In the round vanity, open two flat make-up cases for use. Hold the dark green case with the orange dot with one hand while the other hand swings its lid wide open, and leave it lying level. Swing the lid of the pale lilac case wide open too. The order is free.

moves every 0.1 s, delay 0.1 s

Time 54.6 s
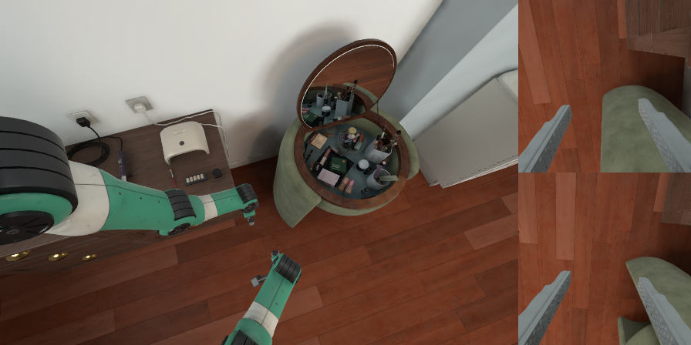C568 R516719246500600500470500595080e492615210 L489732297500600500470500595080e451627277 E573569

hold
E492500
E470500
E439500
E404500
E374500
E353500
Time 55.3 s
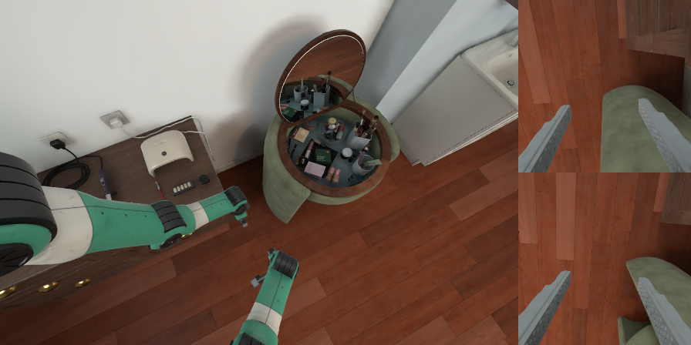C569 R516721248500600500456500590080e497616210 L481733295500600500456500590080e447628270 E562569

E342500
E344500
E356500
E380500
E413500
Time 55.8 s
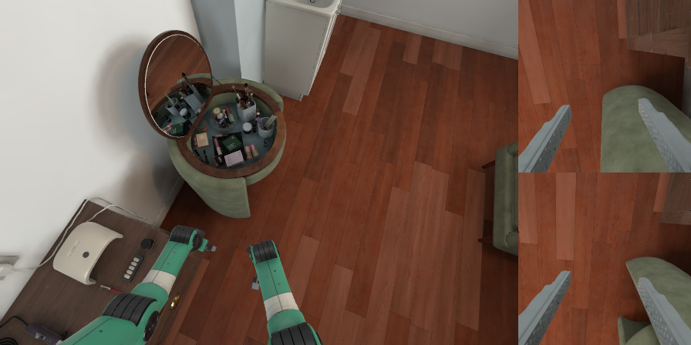C568 R506719258500600500407500537080e518615216 L449732269500600500407500537080e440627227 E518569

E449500
hold
hold
hold
hold
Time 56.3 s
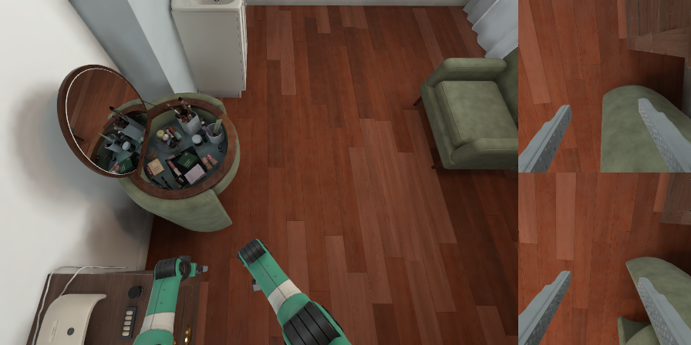C569 R499719260500600500400500500080e525615226 L441732250500600500400500500080e449627207 E500569

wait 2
R503501501 L504499503501502500500
R506502502501500500500 L509497506503505499500
R512504504502499500500 L518493512506511498500
R516505505 L526490517508516496500
R522505508503499500500 L533487520510519496500
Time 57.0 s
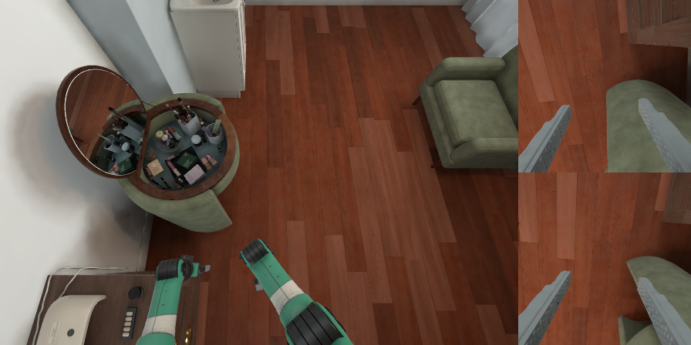C569 R501721261500600501400500499080e527617225 L446730252502600505400501509080e451628205 E500569

R527505511504499501500 L537485521511521496500
R530505513505499501500 L539483519512521496500
R533504513505499501500 L540481518513521496500
R533502513505500501500 L540479518513521495500
R534501512506500501500 L540478517513521495500
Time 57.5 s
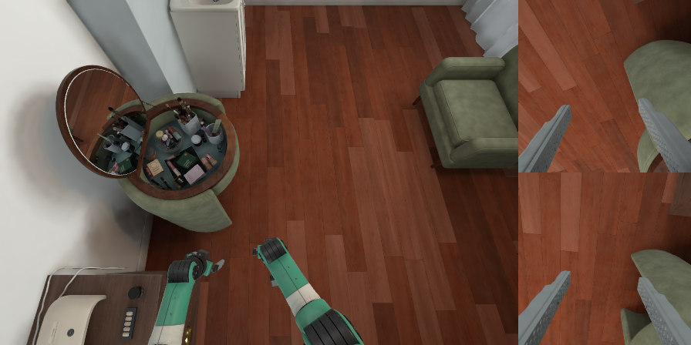C569 R512722265499600506400499498080e534620222 L460724260510598518406503535080e452628200 E500569

R534499511506500501500 L540477517513521495500
R534498511506500501500 L540476516514521495500
R533496511506500501500 L541475516514521495500
R533495511506500501500 L541475515514520495500
R533494510506501501500 L542475515514520495500
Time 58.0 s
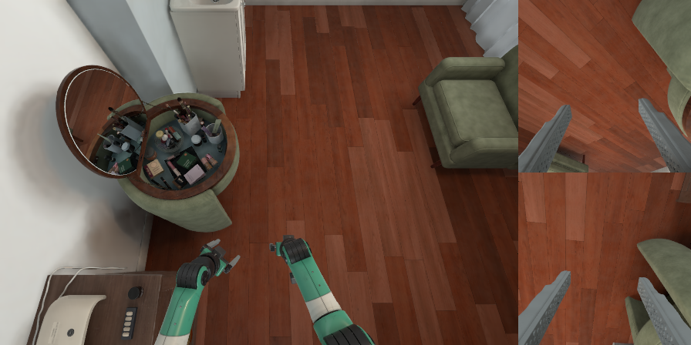C569 R526722270496599514400497498080e543625215 L476714267523592531421499562080e453629194 E500569

R534493509506501501500 L542474515514520494500
R534492509506501501500 L543474516515520494500
R534491509507501500500 L543473516515520494500
R534491508506501500500 L543473515515520494500
R534490507506501500500 L543473515514520494500
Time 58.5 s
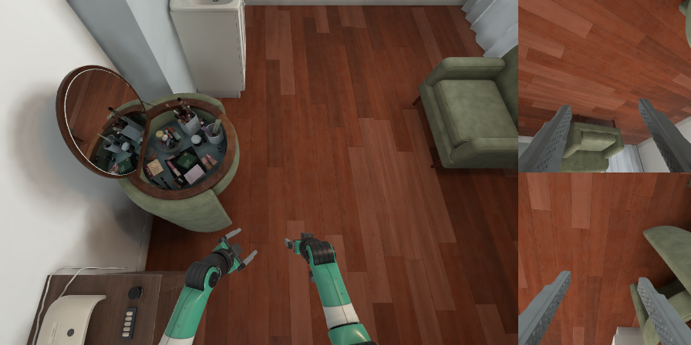C569 R540718274495597523400495498080e549627209 L493704273540582540441489580080e453629194 E500569

R534490507506501500500 L544473514514520494500
R535489506506501499500 L544473513514520494500
R535489505506501499500 L544472512515520494500
R535489505506501499500 L544472512515520494500
R535490504506501499500 L544471511515520494500
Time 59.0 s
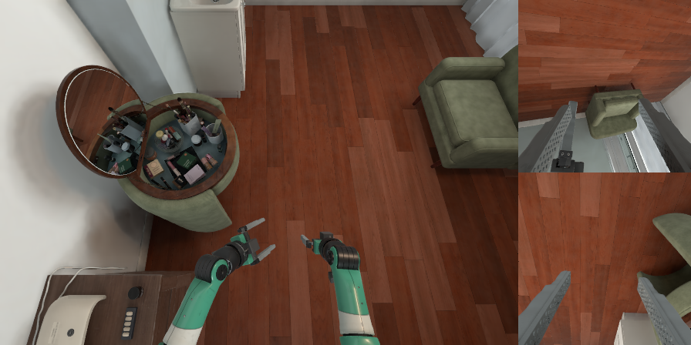C569 R554714277495595531400495499080e553628204 L511693278558570542464475590080e455629198 E500569

R535489504506501498500 L544472510515520495500
R535490503506501498500 L544471509515519496500
R535489503506501498500 L543472509516519496500
R536489504506502499500 L543472508516519496500
R536489505506502499500 L541473508516519497500
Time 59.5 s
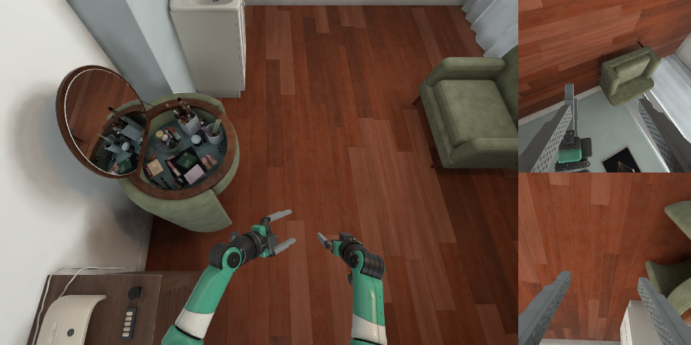C569 R568710278497592539400497500080e554628201 L529681283573557538488457590080e459627206 E500569

R536489505507503499500 L541473507516519498500
R536488505507503498500 L540473507517519498500
R536487505507503498500 L539473506517519498500
R536487505507503498500 L538473506517519499500
R536487505508504498500 L536473506518518499500
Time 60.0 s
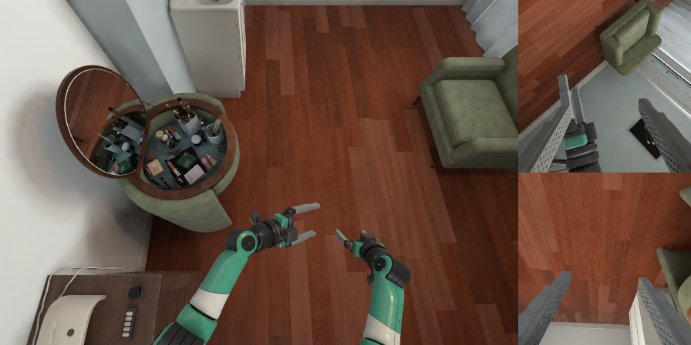C569 R584704280501588548400499504080e557628201 L547669286584546527511436576080e467623218 E500569

R535487504508504498500 L536473505518517499500
R530488504507504499500 L534473503518516499500
R525489505506503499500 L532474502517514499500
R519491505504503499500 L525478501515512499500
R514494503503502499500 L517485501511508500500
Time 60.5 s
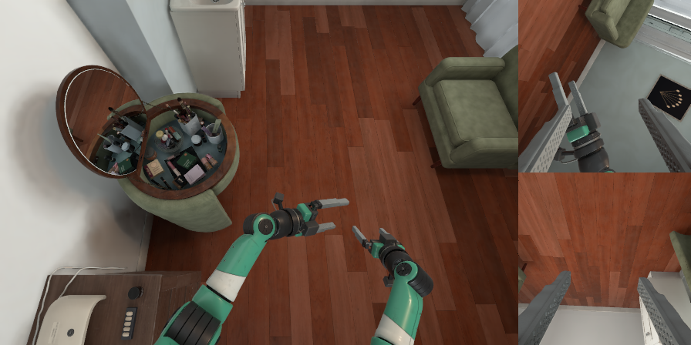C569 R595700282504583556400499508080e559628201 L560659287590540519524420556080e473618225 E500569

R509496501 L509491501506505500500
hold
hold
L500500500
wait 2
B501500502
B504500508
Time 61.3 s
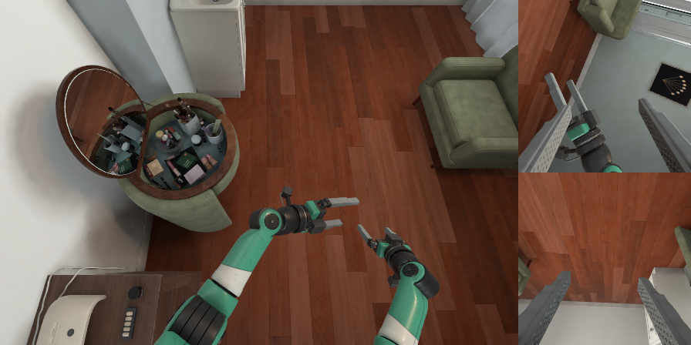C569 R598698283506582557400500510080e560628202 L563656288591539517527416548080e475615228 E500569

B508501517
B513502527
R499500501 B518503536
B522503545
B525504553
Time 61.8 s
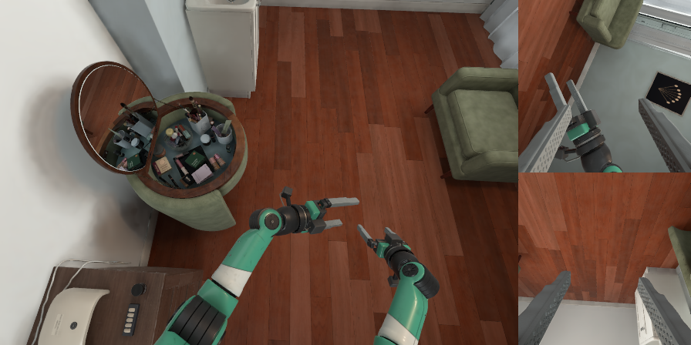C569 R597700280505582557400500508080e559629198 L562658284590539518526417549080e474617224 E500569

B529505560
B532506567
B535506573
B537507578
B539507581
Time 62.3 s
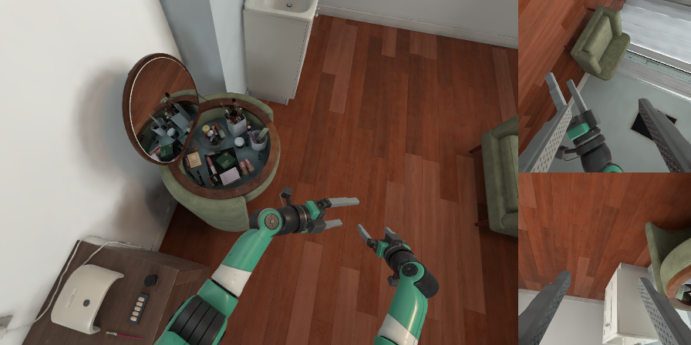C568 R595701285504582557400500507080e559630203 L560659289590539519525417549080e474618227 E500569

B541508584
B542508587
B542508588
B542508588
B541508586
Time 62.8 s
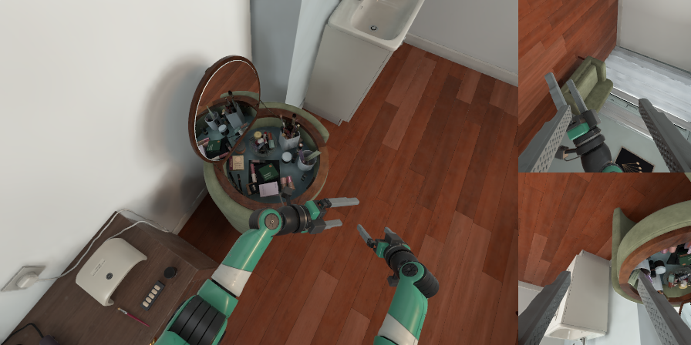C569 R588699280504582557400500506080e553628198 L553656283590539520525417549080e467616221 E500569

B540508584
B539507581
B537507577
B535506572
B531506565
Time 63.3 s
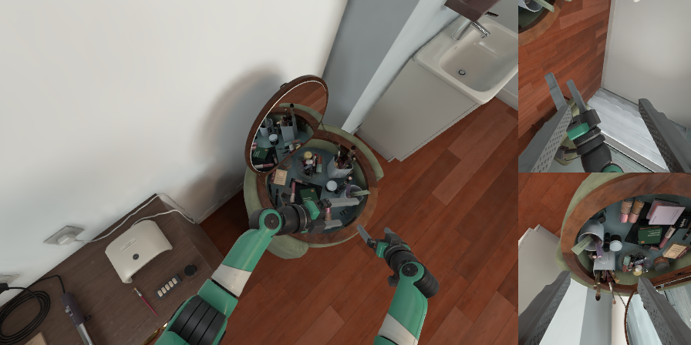C569 R594699280504582557400500507080e558628198 L559656284590539519525417549080e472616223 E500569

B528505558
B524504551
B521503543
B516502534
B512501525
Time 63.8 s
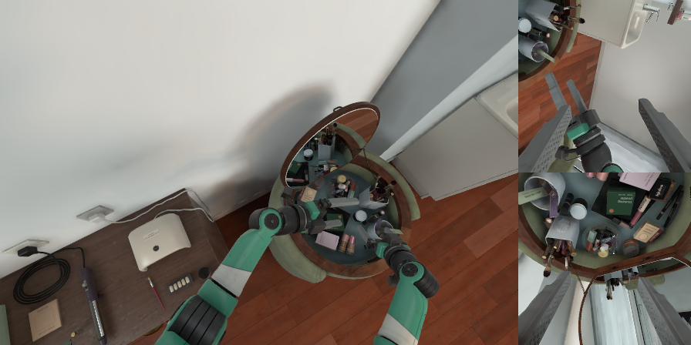C569 R594701277505582557400500509080e556630195 L559658281590539518526417549080e471618221 E500569

B507501515
hold
hold
hold
hold
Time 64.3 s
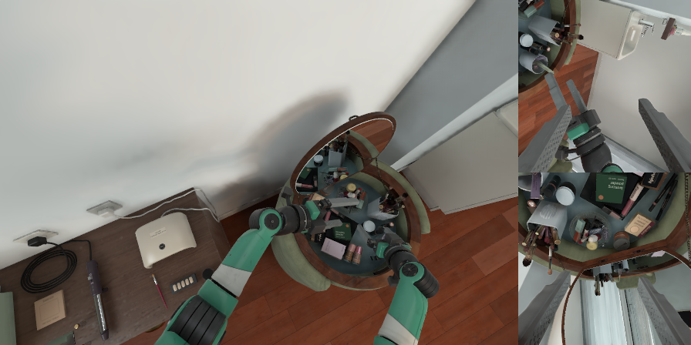C569 R592704278505582557400500509080e554633197 L557662283591539517526417548080e469621223 E500569

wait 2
R500503500 L500503500
R500507500e500507500 L500507500e500507500
R500513500e500513500 L500512500e500513500
R500518500e500521499 L500518500e500521499
R500523500e500524500 L500523500e500524500
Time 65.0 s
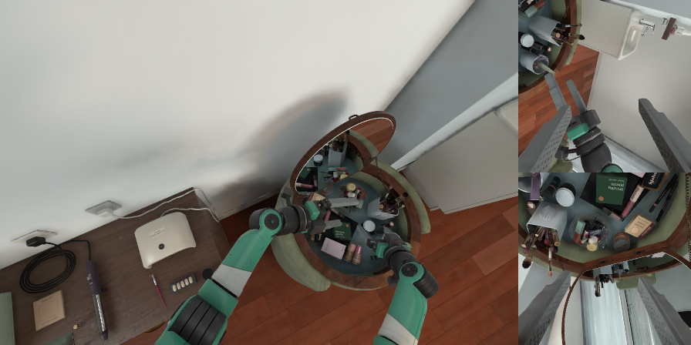C568 R595702277506582557401500510080e557632196 L561660282591539517527417548080e472619223 E500569

R500528500e500526501 L500529500e501525501
R500532500e501526502 L500532500e501525502
R500532500e501526502 L500532500e501525502
R500530500e501526501 L500530500e501526501
R500526500e500527500 L500527500e500527500
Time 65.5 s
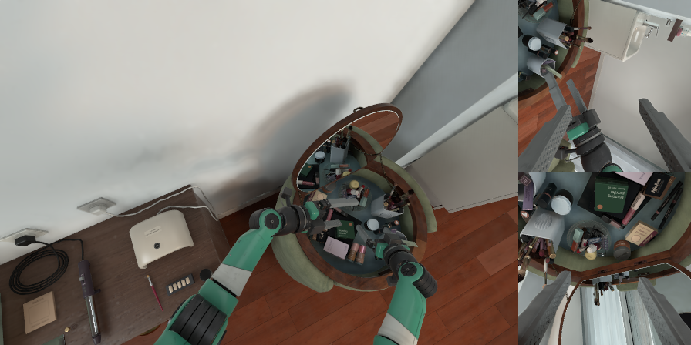C569 R598705277505582557400500509080e561633197 L563662282591539517526417548080e476620223 E500569

R500526500e500527500 L500526500e500527500
R500526500e500527500 L500527500e500527500
R500527500e500527500 L500527500e500527500
R500527500e500527500 L500527500e500527500
R500527500e500527500 L500526501e500527500
